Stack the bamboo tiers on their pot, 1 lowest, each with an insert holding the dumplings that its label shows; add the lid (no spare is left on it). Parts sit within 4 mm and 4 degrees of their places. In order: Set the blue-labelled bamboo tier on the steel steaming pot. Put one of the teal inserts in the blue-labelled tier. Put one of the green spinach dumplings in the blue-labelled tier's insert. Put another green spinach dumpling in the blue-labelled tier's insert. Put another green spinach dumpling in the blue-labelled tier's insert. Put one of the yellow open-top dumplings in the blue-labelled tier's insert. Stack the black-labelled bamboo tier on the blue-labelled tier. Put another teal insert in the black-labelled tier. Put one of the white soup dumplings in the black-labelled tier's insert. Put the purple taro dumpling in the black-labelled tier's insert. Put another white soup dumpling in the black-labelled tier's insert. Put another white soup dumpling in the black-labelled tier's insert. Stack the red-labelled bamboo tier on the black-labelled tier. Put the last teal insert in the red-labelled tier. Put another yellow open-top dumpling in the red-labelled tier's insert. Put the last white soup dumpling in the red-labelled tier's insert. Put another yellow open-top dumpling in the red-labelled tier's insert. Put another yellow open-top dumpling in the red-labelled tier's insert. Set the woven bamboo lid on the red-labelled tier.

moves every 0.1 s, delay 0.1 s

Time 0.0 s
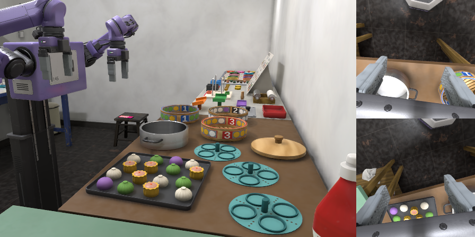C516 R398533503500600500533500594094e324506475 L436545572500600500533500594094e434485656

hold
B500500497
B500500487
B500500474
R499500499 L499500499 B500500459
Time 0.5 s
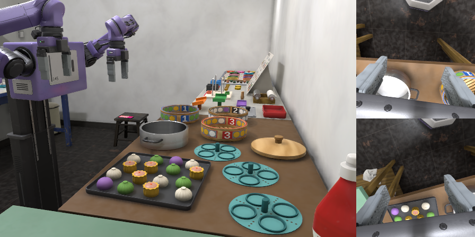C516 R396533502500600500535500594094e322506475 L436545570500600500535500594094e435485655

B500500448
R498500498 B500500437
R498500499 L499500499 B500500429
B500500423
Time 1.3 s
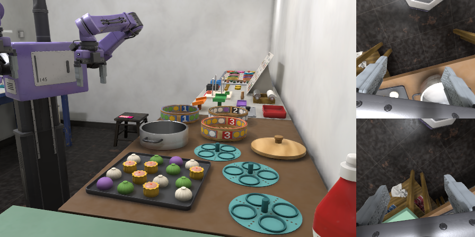C516 R352533487500600500567500574094e276506488 L414545536500600500567500574094e445485617

B500500427
B500500435
B500500445
B500500455
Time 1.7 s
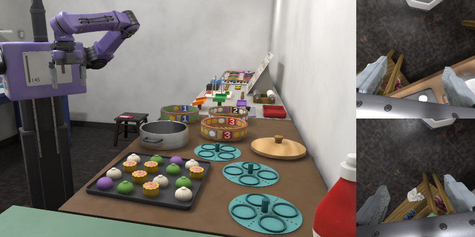C516 R328533486500600500581500559094e253506504 L398545522500600500581500559094e444485594

B500500468
R502500501 L502500501 B500500482
B502500494
B507500500
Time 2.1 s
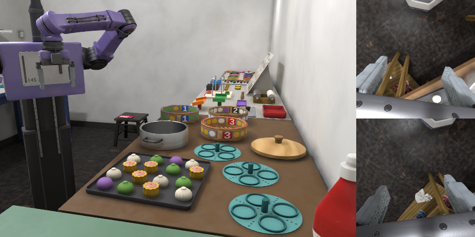C516 R318533487500600500585500553094e243506512 L391545517500600500585500553094e442485584

B516500501
R502500498 B525500500
B535500500
B543500500
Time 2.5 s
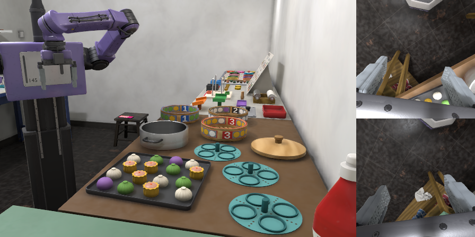C516 R322533482500600499585500553094e246506508 L395545512500600500585500553094e445485579

B551500500
B558500499
B564500499
L501501499 B569500499
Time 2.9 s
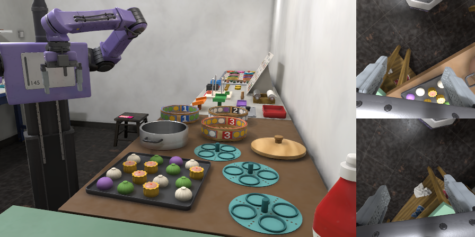C516 R333533464500600500585500553094e256506491 L406545494500600500585500552094e455485563

B572500500
B574500500
B576500500
B576500499
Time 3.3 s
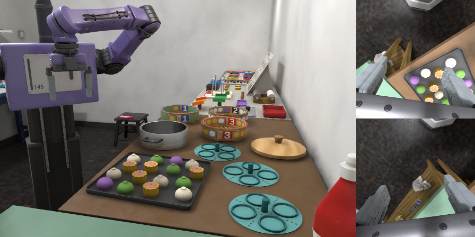C516 R348533438500600500585500552094e271506467 L421545469500600500585500552094e470485538

B575500499
B572500499
B569500499
B565500499
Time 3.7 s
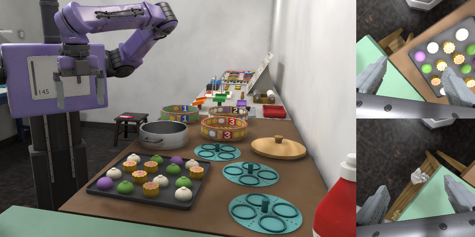C516 R364533413500600500585500552094e287506441 L437545443500600500585500552094e486485513

B559500500
B552500500
B544500500
B537500500
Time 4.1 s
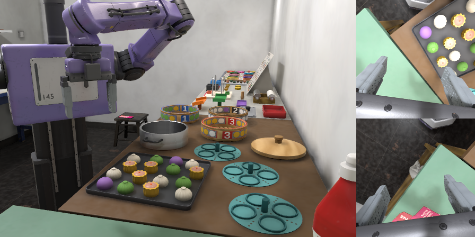C516 R376533393500600500585500552094e299506421 L449545423500600500585500552094e499485492

B528500500
B518500500
B508500500
B502500503
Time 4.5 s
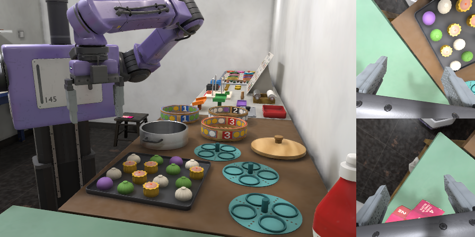C516 R381534384500600500585500552094e305506411 L454545414500600500585500552094e505485481

B500500511
B500500522
B500500533
R504501499 L503501499 B500500543
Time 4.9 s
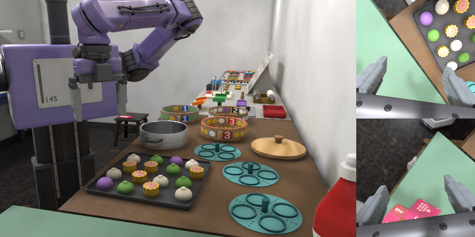C516 R385533384500600500583500555094e308506408 L457545417500600500583500555094e506485484

R503500500 B500500552
L501499502 B500500560
B500500566
B500500572
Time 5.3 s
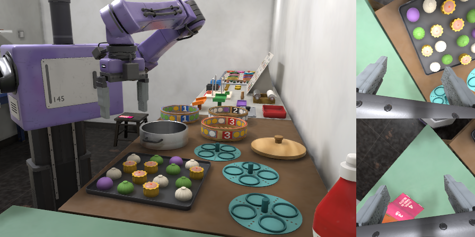C516 R404533383500600500574500567094e323506396 L470545426500600500574500567094e508485498

R501500500 B500500578
L501501500 B500500583
L501500501 B500500586
B500500587
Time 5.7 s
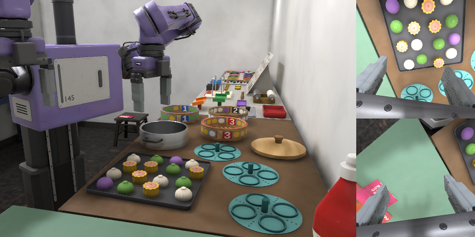C516 R431533387500600500558500582094e348505382 L486545444500600500558500582094e507485522

B500500588
B500500588
R500500500 B500500586
B500500582
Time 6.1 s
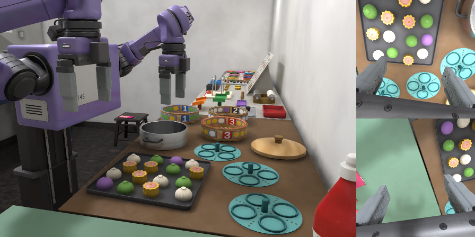C516 R459533398500600500536500593094e379505373 L498545467500600500536500593094e500485548

B500500578
B500500572
B500500566
B500500558
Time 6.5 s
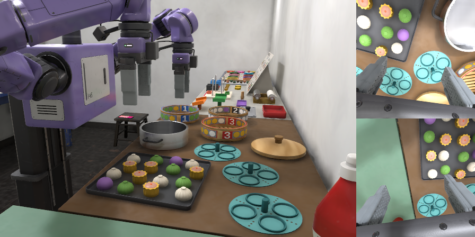C516 R480533413500600500515500599094e409505372 L505545489500600500515500599094e488485569

B500500550
R499500499 L500500499 B500500540
B500500531
B500500521
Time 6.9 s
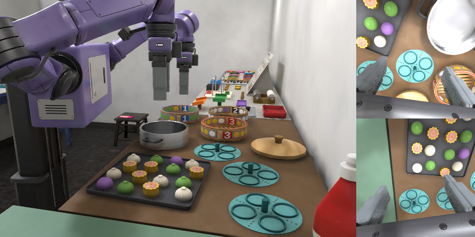C516 R492533425500600500502500600094e429505375 L506545503500600500502500600094e478485581

R499500499 L499500499 B500500511
R499500499 L499500498
hold
R499500499
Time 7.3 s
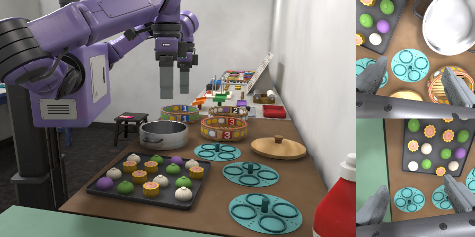C516 R494533427500600500499500600094e434506376 L506545505500600500499500600094e475485584

hold
hold
L501502506500498500460
L502505514500496500460
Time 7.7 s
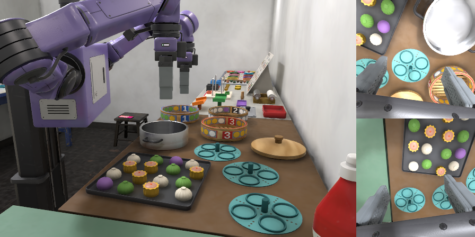C516 R494533427500600500499500600094e433506376 L506545505500600500499500600094e475485583

L504511527500492500460
L507515540500489500500
L508520551500486500500
L510522558500484500460
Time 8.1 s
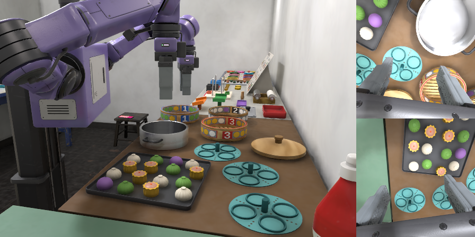C516 R494533427500600500499500600094e433506376 L507549514500600500490500599061e474487590

L509524561500483500477
L510524561500483500500
L509524561501483500500
L510523561501482500500
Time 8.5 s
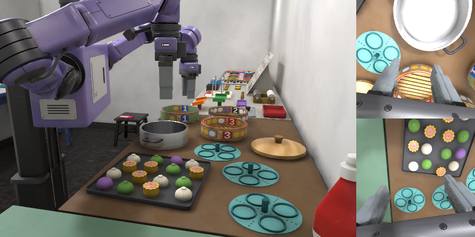C516 R494533427500600500499500600094e433506376 L511557535500600499470501595053e469492605

L510523561501482500500
L510523561500482500500
L510524561500483500500
L510524561501483500500
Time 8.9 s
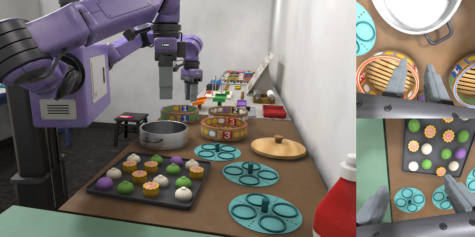C516 R494533427500600500499500600094e433506376 L515565556500600499451501587031e461497618

L510524561501483500500
L510524560501483500500
L510524561500482500500
L510524560500483500500
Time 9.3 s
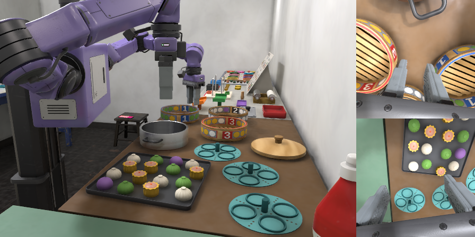C516 R494533427500600500499500600094e433506376 L518573577500600500434500575031e453504627

L509522558500483500500
L508520552501485500500
L506515540501488500500
L504511527501492500500
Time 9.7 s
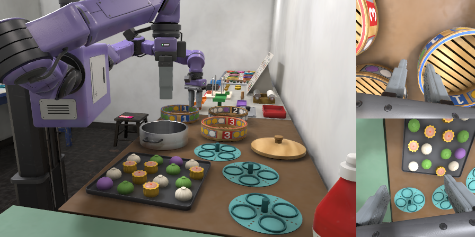C516 R494533427500600500499500600094e433506376 L521581596500600499421500561031e447509631

L503505514
hold
hold
hold
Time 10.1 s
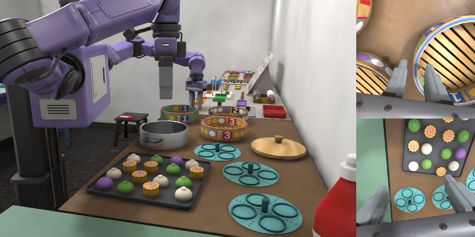C516 R494533427500600500499500600094e433506376 L522583602500600500418500557031e446511632

L499513500
L499525500
L499534500
L500532500
L500524500
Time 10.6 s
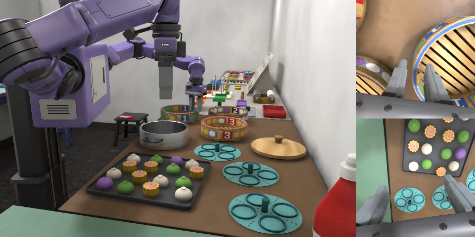C516 R494533427500600500499500600094e433506376 L522590602500600500418500557031e447512632

L500516500
hold
hold
hold
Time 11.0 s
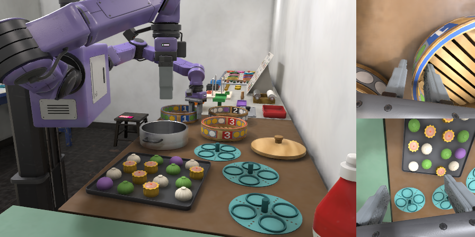C516 R494533427500600500499500600094e433506376 L522596602500600500418500557031e449514632

L500500500500500500469
hold
hold
hold
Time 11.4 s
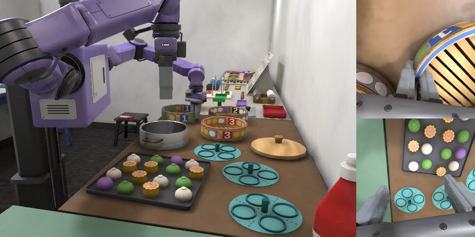C516 R494533427500600500499500600094e433506376 L522597602500600500418500557011e449514632

L499499499
L499493499
L500485500
L500470500
L499458498
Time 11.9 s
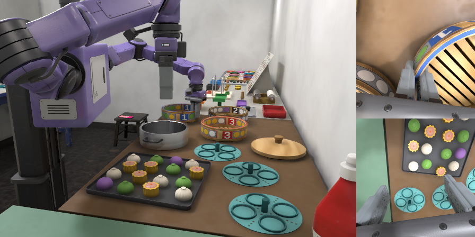C516 R494533427500600500499500600094e433506376 L522594602500600500418501557011e448514632

L494453489501503500500
L489455477501507501500
L482462463500511501500e496492500
L476469451500514501500e500492498
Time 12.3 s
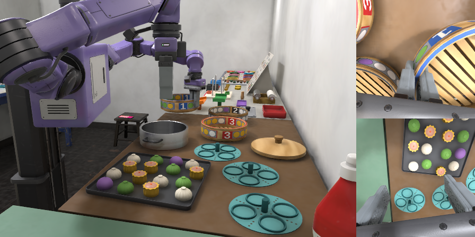C516 R494533427500600500499500600094e433506376 L520579597501600500420500560011e445510633

L472477444500516501500
L470483440500518501500
L470488439500518501500
L469491438500519501500
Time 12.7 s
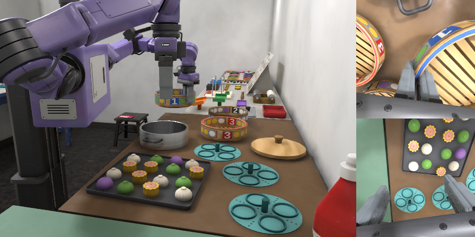C516 R494533427500600500499500600094e433506376 L511571578500600500433500574011e446507632

L469494438500519500500
L469496437500519500500
L469499437500518500500
L469501437500518501500
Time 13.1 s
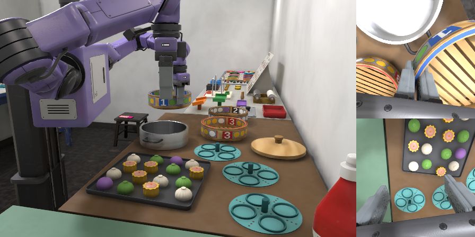C516 R494533427500600500499500600094e433506376 L500569557501600500451500587011e452502627

L469504437499518501500
L469505438499519501500
L471507441499518501500
L473508446500516501500
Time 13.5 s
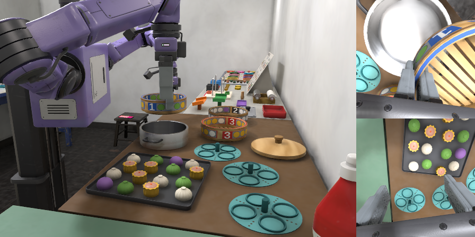C516 R494533427500600500499500600094e433506376 L490570536500600500470500596011e463496616

L479508458500512500500
L485507470500509500500
L492504484
L496502493
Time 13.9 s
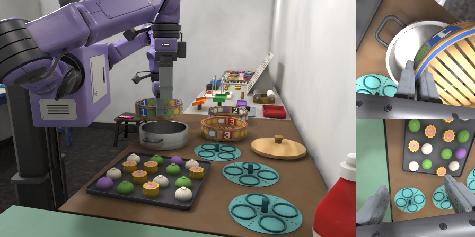C516 R494533427500600500499500600094e433506376 L483572523501600500484500599011e472494604

hold
hold
hold
L505502492501499500500
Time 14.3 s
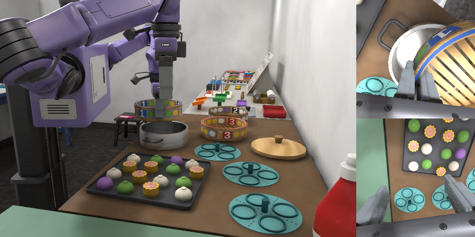C516 R494533427500600500499500600094e433506376 L483573522500600500485500599011e473495602

L510504484501497501500
L516506475501495501500
L519507470500495500500
L517508473500495499500
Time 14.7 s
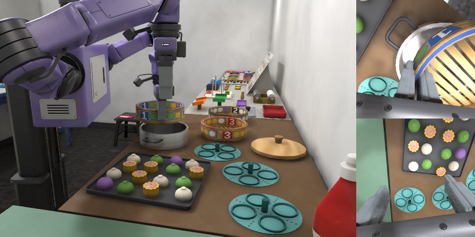C516 R494533427500600500499500600094e433506376 L486574516499600500481499598011e476495597

L513509480500497499500
L506511490
L502513497
L500513500
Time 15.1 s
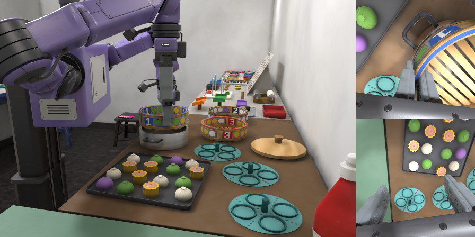C516 R494533427500600500499500600094e433506376 L490578509500600500478500598011e480497589

L500512500
L500508500
L500505500
L500503500
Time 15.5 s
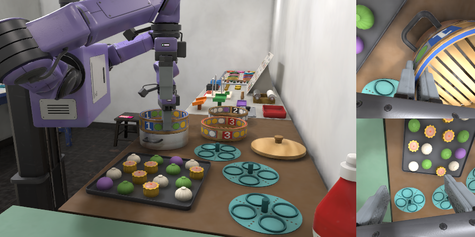C516 R494533427500600500499500600094e433506376 L490582509500600500478500598011e481499588

L500503501500500500518
hold
hold
hold
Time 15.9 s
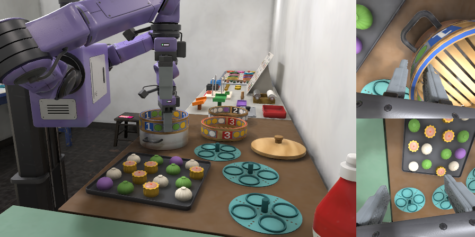C516 R494533427500600500499500600094e433506376 L490583510500600501478499598029e482499588

R501501500500500500460 L499499499
R504504499500500500460 L499493500
R510510497500500500460 L499485500
R521519493500499500475 L500470503500498500500
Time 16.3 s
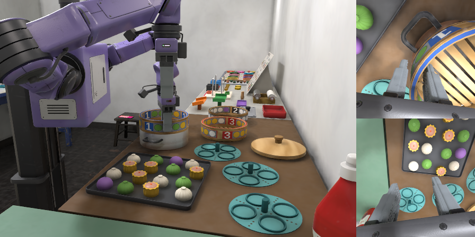C516 R495534427500600500499500600054e433506376 L490582509500600501478499598029e482499588

R532529490 L499458507500496500500
R541537488 L497449518500492500500
R546542486500499500500 L495449531500487500500
R548544486 L492453542500482500500
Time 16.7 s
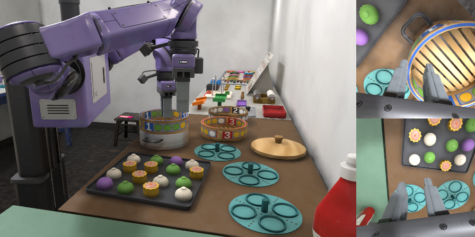C516 R505544423499600500498500600030e437506377 L490567513500600500472500596029e478494592

R548545486500498499500 L491459549500479500500
R549545486e529506511 L490466552500477500500
R549545485e532508513 L490472553500477501500
R549545484500499499500 L490477553501477501500
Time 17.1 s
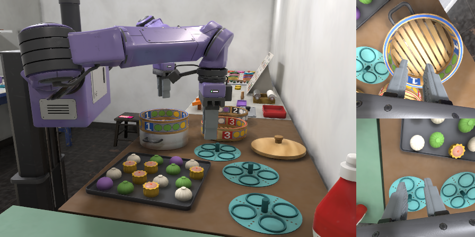C516 R522559419499600500496500600030e446507380 L487554529501600500450501587029e466489608

R549544485500498499500 L490481553501477501500
R549545485 L490484553501477500500
R549544485 L490487553501477500500
R546542486499499498500 L490489553501477501500
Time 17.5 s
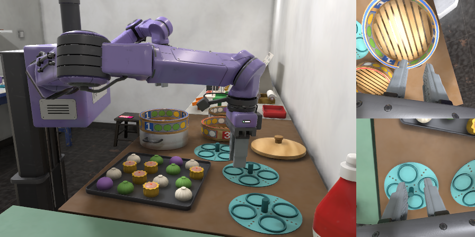C516 R538575413499600501495499600030e458509386 L483547547500600500429501570029e451492622

R542538487e533521525 L490492553501477501500
R533530490 L490494553501477501500
R523521493500499499500 L490496553501477500500
R513511496 L489499553501477500500
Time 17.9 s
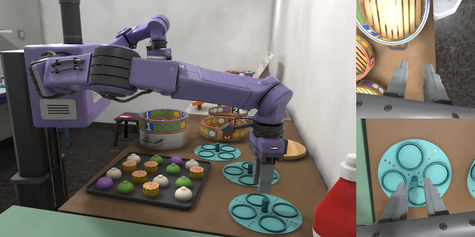C516 R552587409499600500494500600030e470516394 L480544565500600500413500549029e436502633

L489502553501476500500
L489505552501477501500
L490508552501477501500
L490512552501477501500e468547502
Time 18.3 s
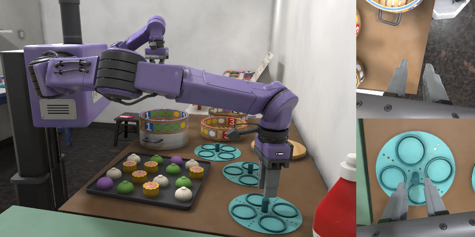C516 R554589408500600500493500600030e473518397 L477544583500600499403500523029e424518639

L490516551501476500500e463539498
L490520550501477501500e459527496
L490522546502480500500e459519494
L493520537502484501500e467510495
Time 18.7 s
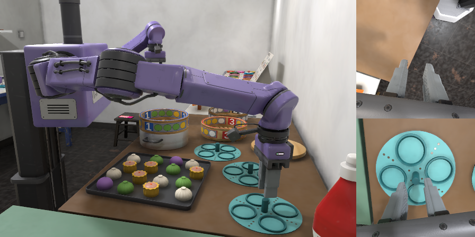C516 R554589408500600500493500600030e473517397 L474550600500600499400500497029e412533639

L495516526502489500500e476504495
L498509514
hold
hold
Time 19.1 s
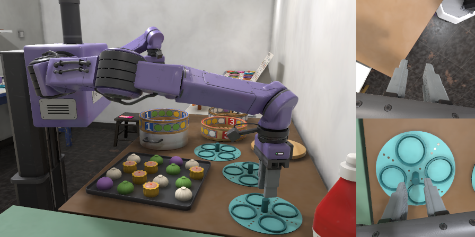C516 R554589408500600500493500600030e473517397 L472555609500600500401500484029e403536638

hold
R499511500
R499521500500501500500
R499528500
R500526500
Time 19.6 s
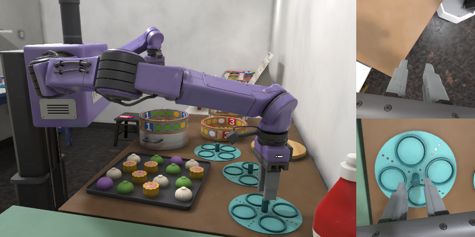C516 R554592408500600500493500600030e473518397 L472555609500600500401500484029e402536638

R500519500
R500512500
hold
hold
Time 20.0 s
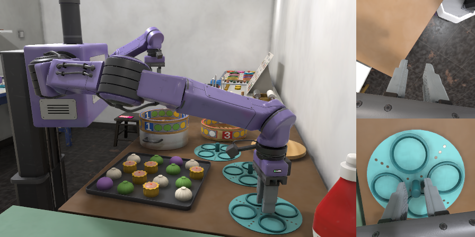C516 R554599408500600500494500600030e474521398 L472555609500600501401500484029e402536638

hold
R499500500500500500497
hold
R500500500500500500497
